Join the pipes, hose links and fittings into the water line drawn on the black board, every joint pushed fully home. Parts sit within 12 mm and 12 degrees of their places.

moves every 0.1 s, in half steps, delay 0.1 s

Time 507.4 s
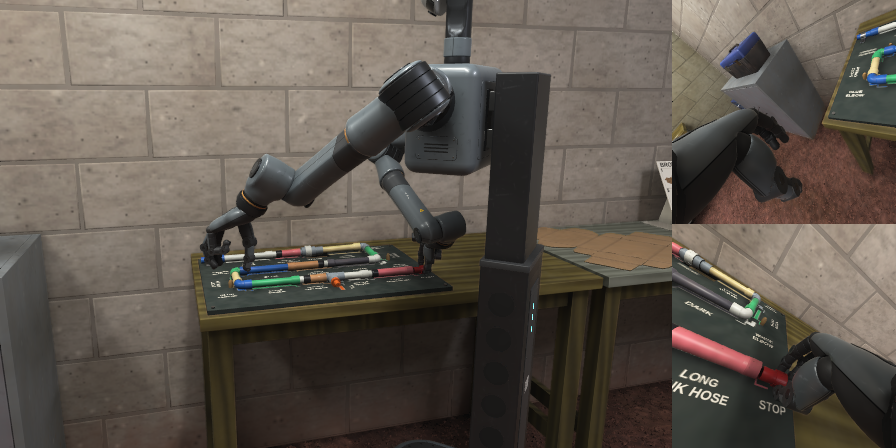C513 R567626654492597522496478597007t518535622i525569625m506548623r486543556e537543682 L446588541500600500594500467056t516489623i527417624m506417624r487460567e533500483

R497500503501500498500
R493500502
R490500499
R486500497
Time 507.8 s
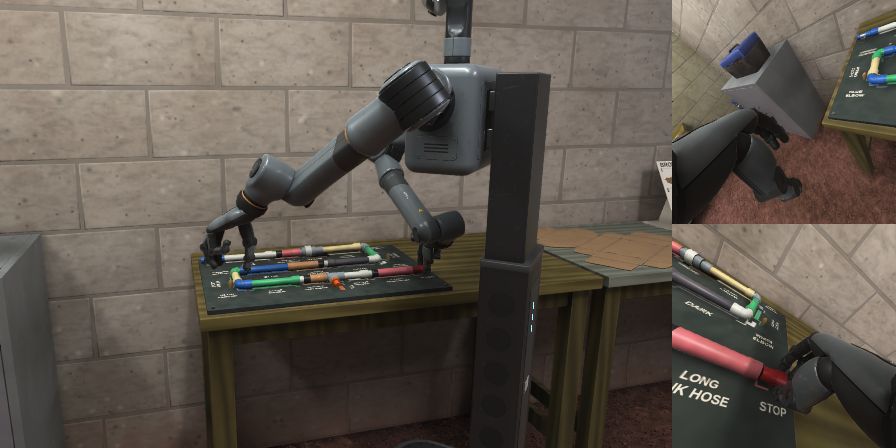C513 R566626654492597522495478597007t518535622i525569625m506547624r486543556e537542682 L446588541500600500594500467056t516489623i527417624m506417624r487460567e533500483

R484500497
R489500496
hold
hold
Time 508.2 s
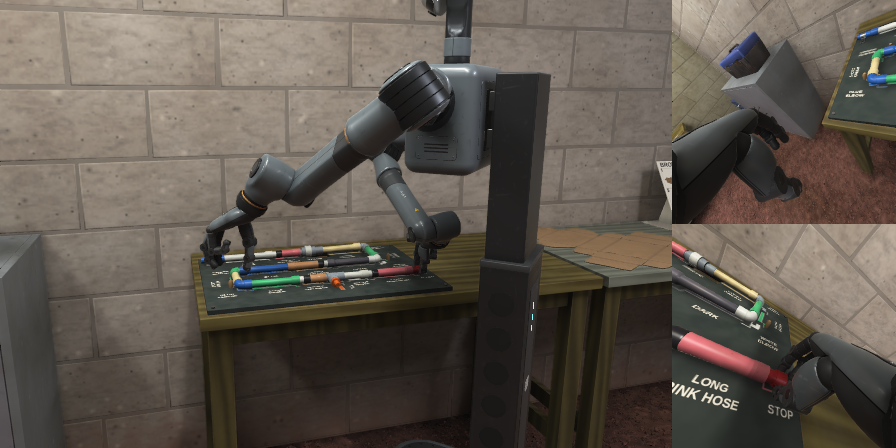C513 R564626653492597522495478597007t518535622i525569625m506547624r486543556e536542682 L446588541500600500594500467056t516489623i527417624m506417624r487460567e533500483

hold
R492500499t503524490i498482494m500494496
R482500496t504528487i498479493m500492495
R477500494t504529487i498478493m500492495
R475500493t504526489i498480494m500494497
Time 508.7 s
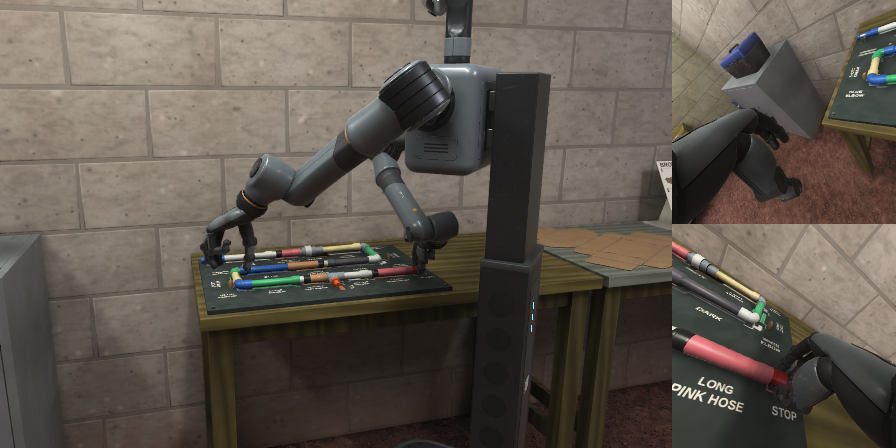C513 R562626653492597522495478597006t517535622i525568625m506546623r486543556e535541681 L446588541500600500594500467056t516489623i527417624m506417624r487460567e533500483

R473500493t504521492i499482495m500496499
R467500492t504523491m500490494
Rt504525489i498480494m500488492
R468500495501500504500t504527488i498479493 L492506497
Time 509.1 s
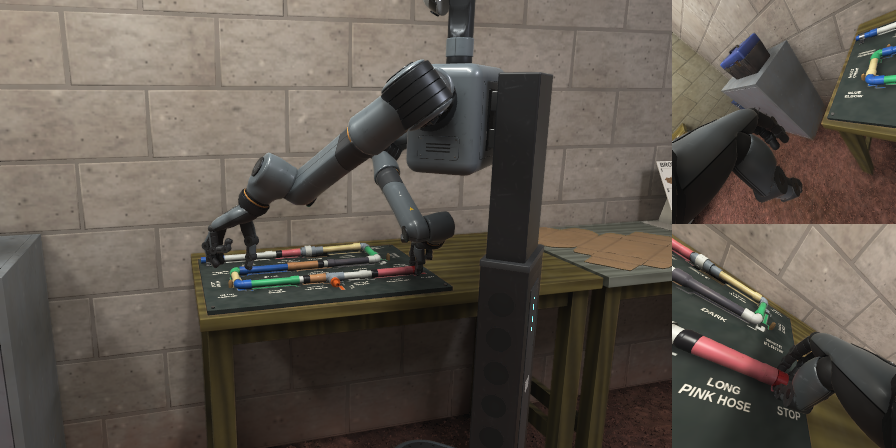C513 R560626652494597522495478597006t516536622i526569625m506547624r486543556e535540681 L447587542500600500594500467056t516489623i527417624m506417624r487460567e533500483

L491506495
hold
R472500494t505526488
R493500502
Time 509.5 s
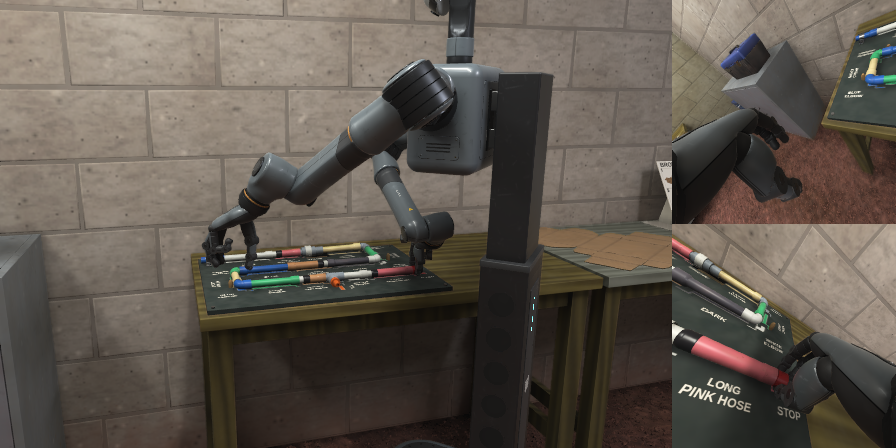C513 R560626652495597522496477597005t515537622i526569625m506547624r486543556e535540681 L447587541500600500594500467056t516489623i527417624m506417624r487460567e533500483

R514500507
R516500508 L494504500
R513500505t503524489i498480494m500497498 L499500502
R513500505t503525489i498478494m500501501 L504496506
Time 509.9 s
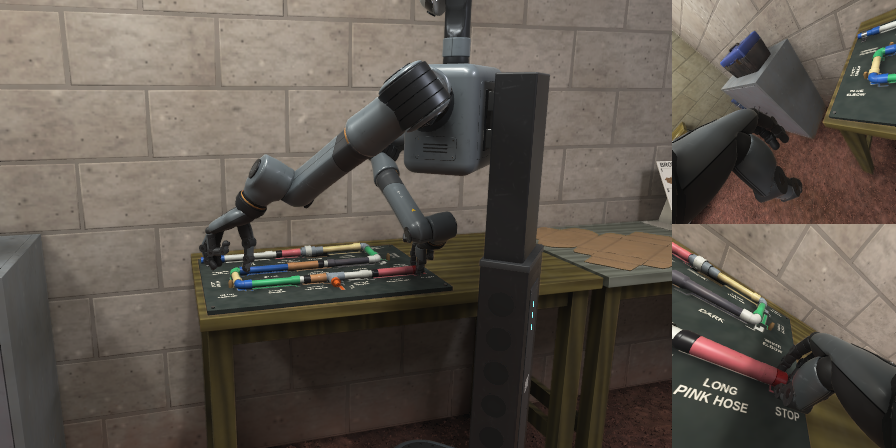C513 R561626653492597522495477597001t517537622i526570625m506539619r486543556e535541681 L445588540501600500595499468056t516489623i527417624m506417624r487460567e534500483

Rt503526488m500496497 L504496506
Ri498476493m500494497
Ri498475492
R506500500t502520492i498481495m500496498 L500500500
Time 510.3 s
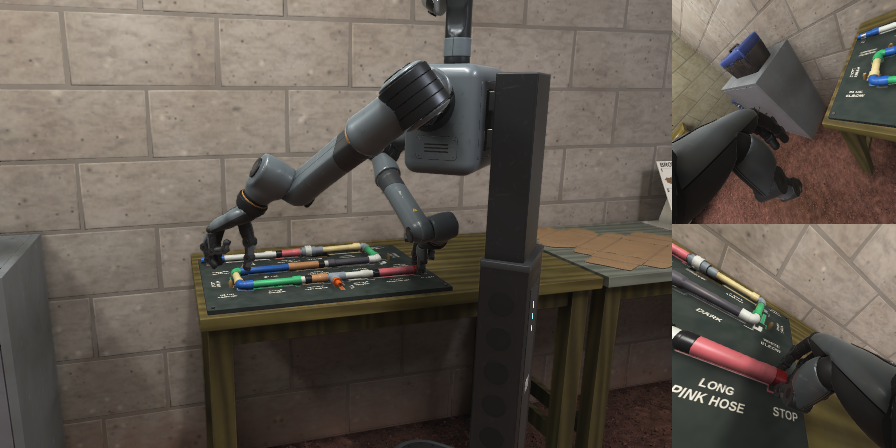C513 R562626653492597522496477597001t517538622i526571626m506539619r486543556e535541681 L446588541500600500595500467056t516489623i527417624m506417624r487460567e533500483

R501500498t500507498i499494499m500500499
R493500495t499500500i500501500m500502500 L504498499
R493500495t500499500i500501500m500503500
Rt499498500i500501500m500503501 L501500498
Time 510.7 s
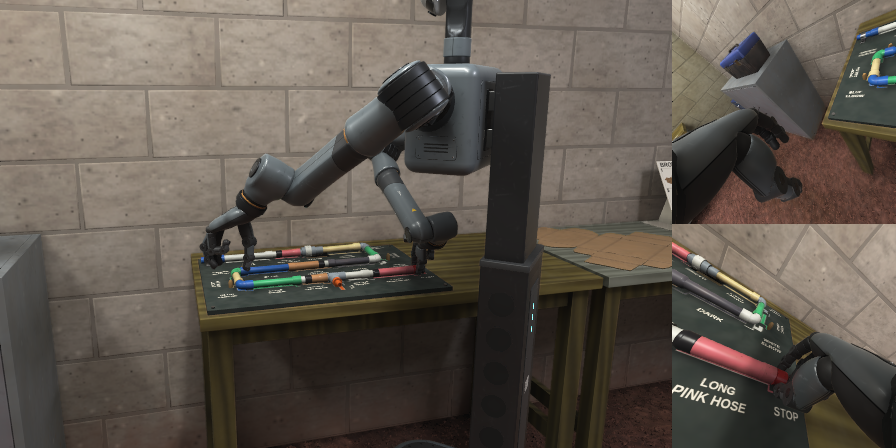C513 R561626653492597522496477597002t518537622i526573626m506539619r486543556e535541681 L446588541500600500594500467056t516489623i527417624m506417624r487460567e533500483

Rt499497500i500501500m500504501
Rt499493500i500503499m500510502r500499502
Rt499487501i501507498m500526505r500499505
R497500501t499482501i501512498m500535505r500498506 L500500500
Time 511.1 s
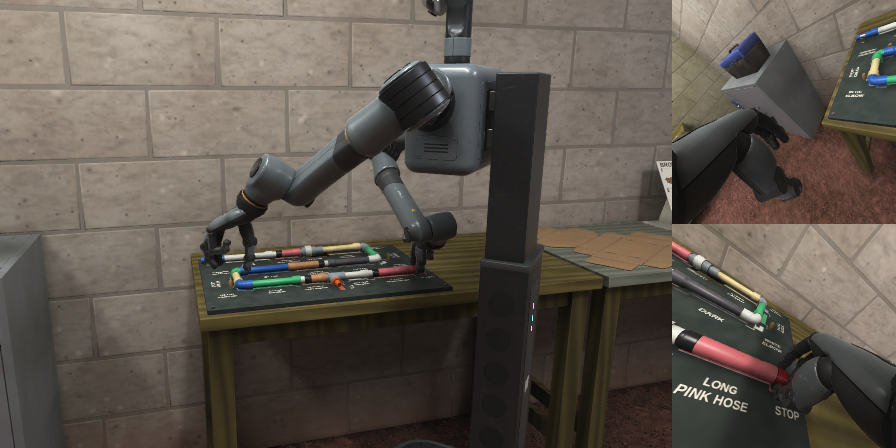C513 R561626653493597522496477597008t518535622i526576626m506542618r486542557e535541681 L446588541500600500594500467056t516489623i527417624m506417624r487460567e533500483

Rt499482501i501511498m500540503r500498506
Rt499483501i500503500m500526501r500499505
Rt499483501i500496500m500505501
Rt499483502i499493501m500494502r500500502
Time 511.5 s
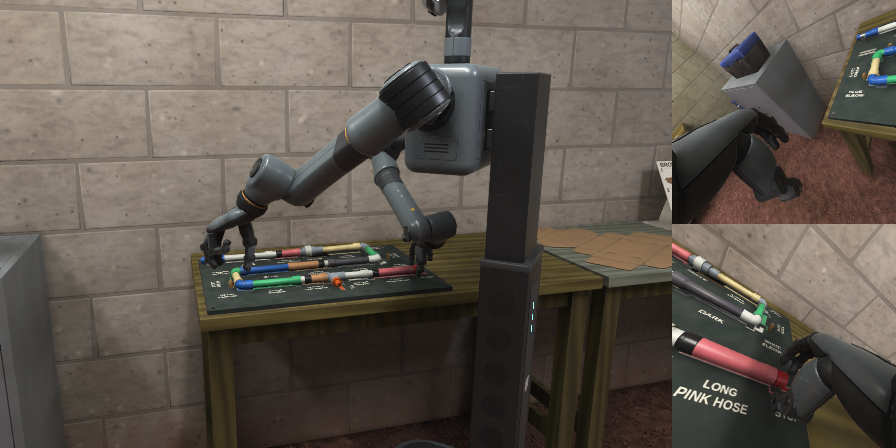C513 R561626653492597522496477597046t517523622i527588624m506584623r487540564e535540681 L446588541500600500594500467056t516489623i527417624m506417624r487460567e533500483

Rt499483501i499494500m500492501
Rt499483501i499495500r500500501
Ri500496500
Rt499483501
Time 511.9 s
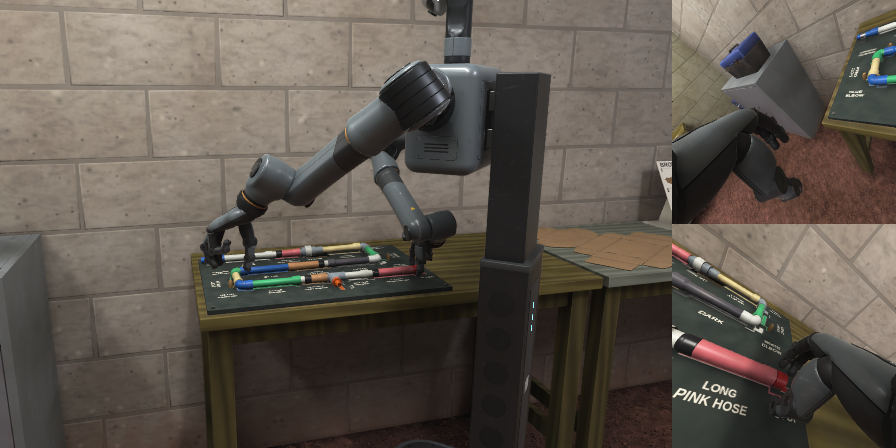C513 R561625653492597522496478597043t517519623i527580624m506578624r487540566e535540681 L446588541500600500594500467056t516489623i527417624m506417624r487460567e533500483

hold
R501508492t499483500
R503508486t499484500
R502508488t498484500
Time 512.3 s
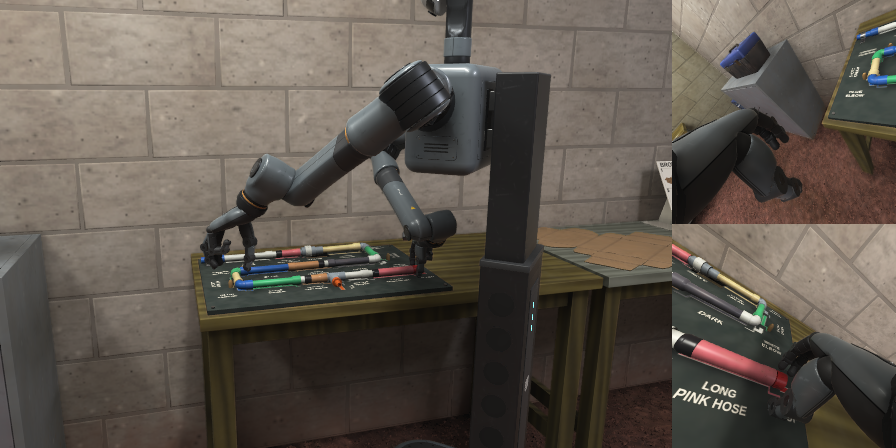C513 R561625653492597522496478597044t518517623i526577624m506577624r487540567e535540681 L446588541500600500594500467056t516489623i527417624m506417624r487460567e533500483

R503508492
hold
Rt497485500
R500510500
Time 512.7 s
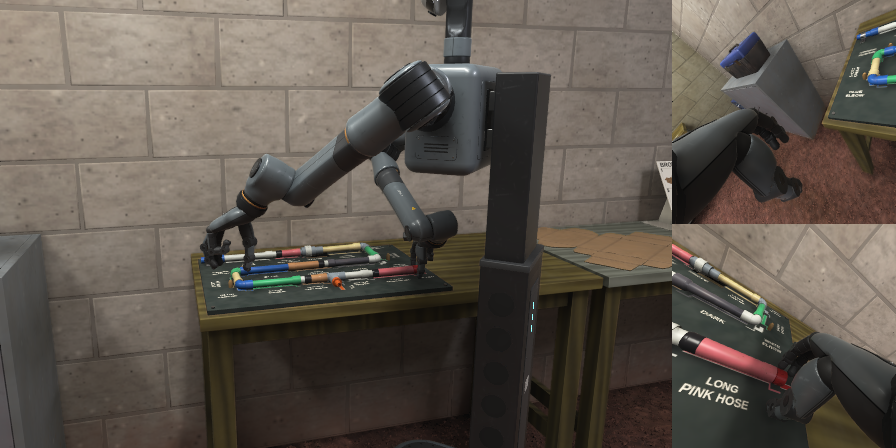C513 R561625651492597522496478597046t518515623i526577624m506577624r487540567e535541680 L446588541500600500594500467056t516489623i527417624m506417624r487460567e533500483

R499510504
R498510506t497487500
R499512508t497489500
R500512506t497490500
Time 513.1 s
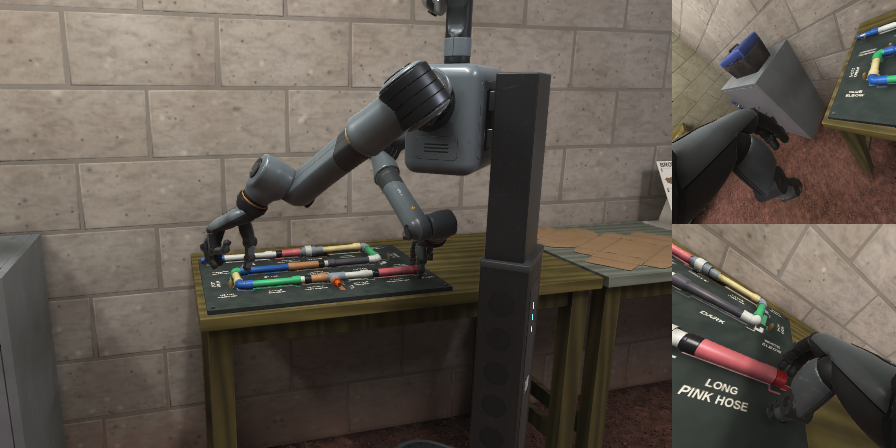C513 R561625652492597521496478598049t517512624i526577624m506577624r487540567e535540681 L446588541500600500594500467056t516489623i527417624m506417624r487460567e533500483

R499512504t497492500
Rt497494500
Rt498495500
Rt498496500
Rt498497499
Rt499498499
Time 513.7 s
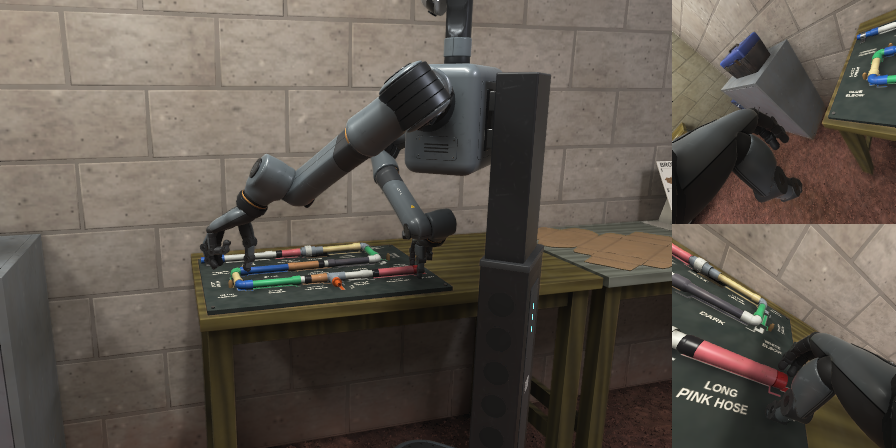C513 R561625652492598521496479598050t516511624i526577625m506577624r487540567e534539682 L446588541500600500594500467056t516489623i527417624m506417624r487460567e533500483

Rt499499500
Rt499500500
hold
R503510499t499501500
R504510495t499502500
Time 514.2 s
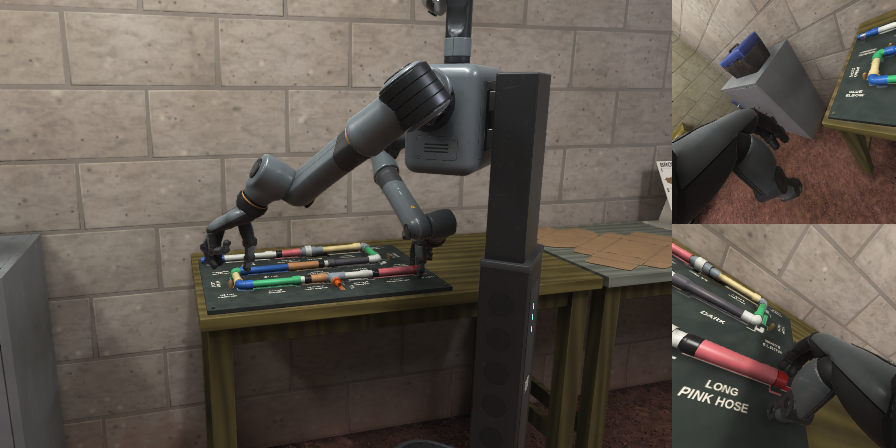C513 R561625652492598521496479598049t516512623i526577624m506577624r487540567e534540682 L446588541500600500594500467056t516489623i527417624m506417624r487460567e533500483

R504510495
R503510497t499500501
Ri500499500
Rt498498501
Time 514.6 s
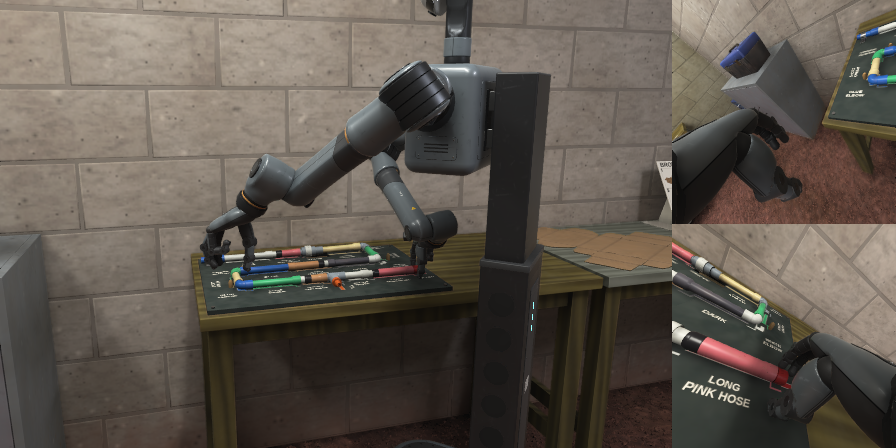C513 R561625651492597521496478598045t517517623i526578625m506577624r487540567e535541680 L446588541500600500594500467056t516489623i527417624m506417624r487460567e533500483

R502510505i500498500
R501510509
R498510512t498497500i500498500
R497510514i500498500
Rt498499500i500499500
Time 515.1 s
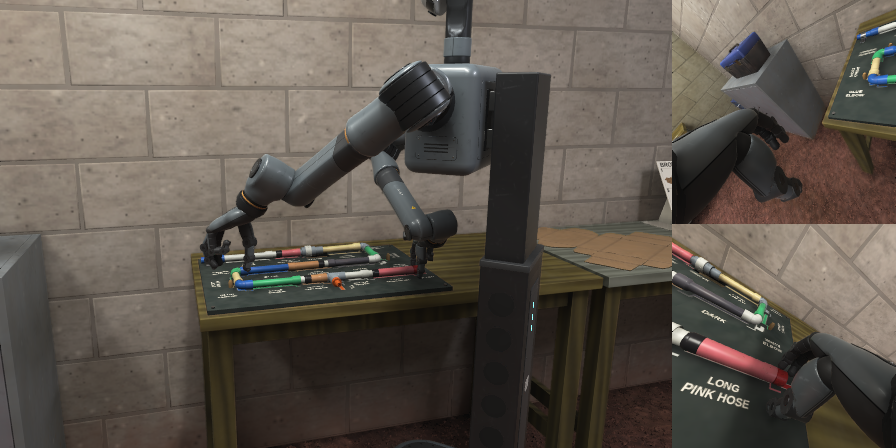C513 R561625651492598521496479598046t517515624i526577625m506577624r487540567e535540681 L446588541500600500594500467056t516489623i527417624m506417624r487460567e533500483

hold
Rt499502500i500501500
hold
Rt499503500
hold
R501510509t500504500i500498500m500498500
R511510510t500509500i499492500m500493500
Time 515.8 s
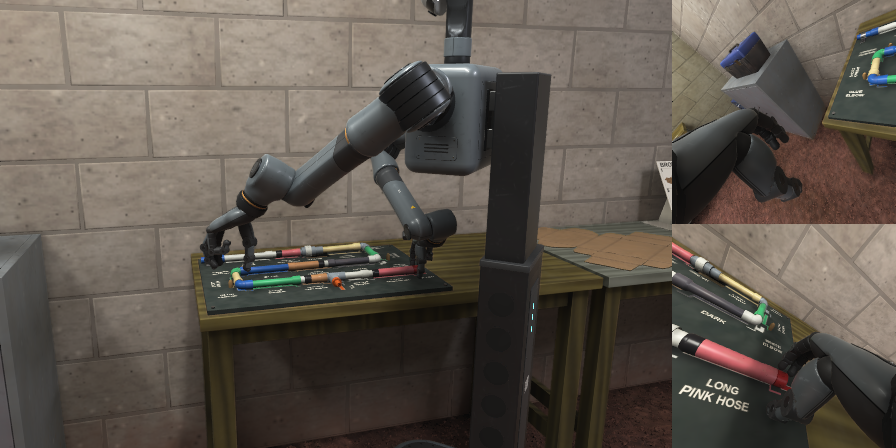C513 R561625652492598520496479598048t516513624i526577625m506577624r487540567e534540681 L446588541500600500594500467056t516489623i527417624m506417624r487460567e533500483

R521510514t500513500i499488500m500489500
R527510514t499512500i499491500m500488500e516518503
R528508512t499511500i500502500m500488500
R521506507t499510500m500495500
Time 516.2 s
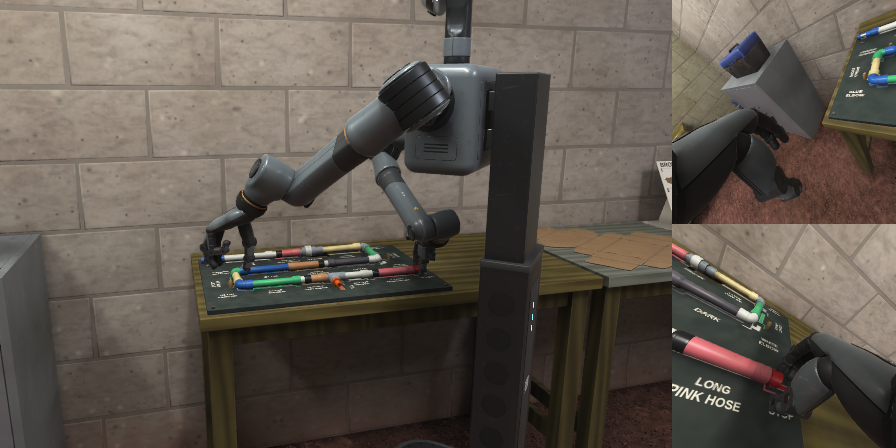C513 R564625653492597521496478598028t518524624i526569625m506567624r487540567e536541682 L446588541500600500594500467056t516489623i527417624m506417624r487460567e533500483

R511506504t499509500m500495500
R506504502t499503499i499491499m500497499r500500499
Rt501512495i499483497m500491497r500500497
Rt502523490i498478495m500487494
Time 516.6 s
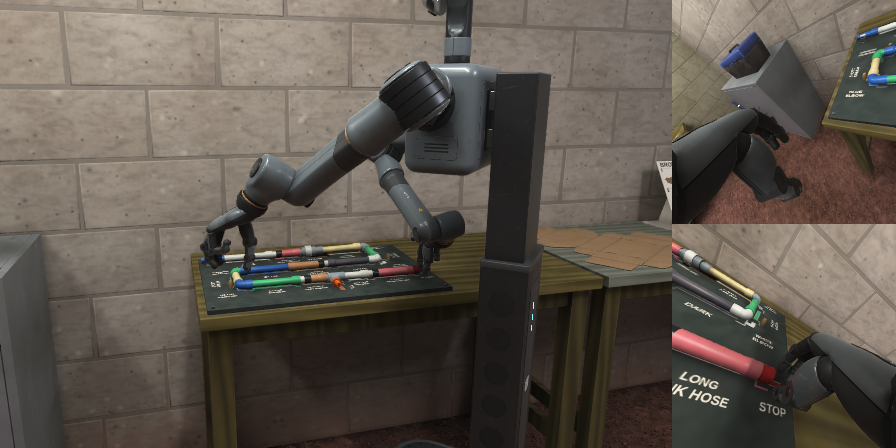C513 R567626654492597522496478597014t518534623i526571625m506559624r487540567e537543682 L446588541500600500594500467056t516489623i527417624m506417624r487460567e533500483

Rt503524489i499483495m500487494r500500497
Rr500500497
Rt499489505i500502502m500508504r500500503
Rt499488504i500504502m500508504r500500503
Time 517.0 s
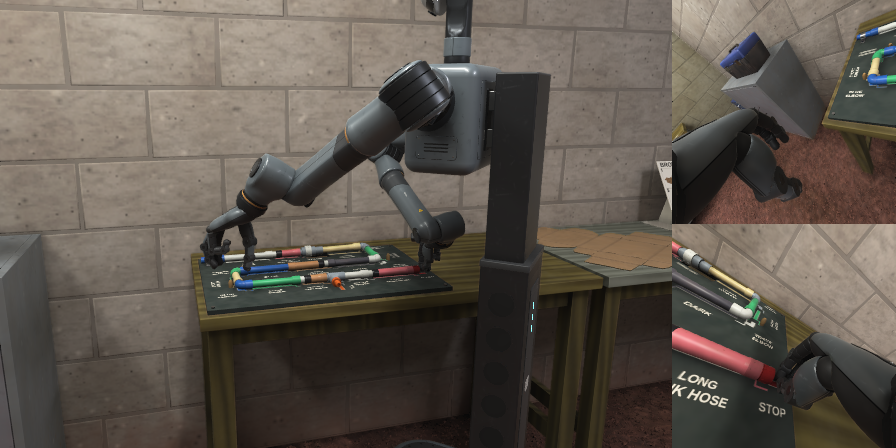C513 R567626655492597522496477597000t518547618i524556623m506549620r487540563e537543682 L446588541500600500594500467056t516489623i527417624m506417624r487460567e533500483

Rt498489504i500502501m500508503r500500504
hold
Rt500499501i500499500
hold
